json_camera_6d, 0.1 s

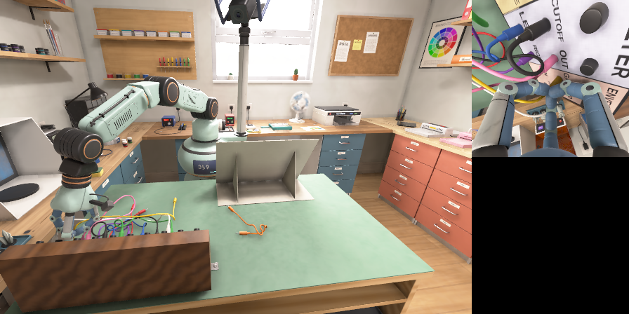R -434 210 562, -23 95 21, -59 3 -81, 0, tips 0 -9 133, 5 3 130, -8 6 134. Base. Camera 1339, 1 -93 -38
{"arm": {"position": [-0.434, 0.210, 0.562], "rotation": [0.772, 0.311, -0.554, -0.591, 0.032, -0.806], "gripper": 0.000, "thumb": [0.000, -0.009, 0.133], "index": [0.005, 0.003, 0.130], "middle": [-0.008, 0.006, 0.134]}, "base": [0.000, 0.000, 0.000]}

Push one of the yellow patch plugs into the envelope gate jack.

{"arm": {"position": [-0.433, 0.213, 0.563], "rotation": [0.774, 0.308, -0.553, -0.589, 0.034, -0.807], "gripper": 0.012, "thumb": [0.000, 0.009, 0.118], "index": [-0.011, -0.006, 0.114], "middle": [0.015, -0.009, 0.110]}, "base": [0.000, 0.000, 0.000]}
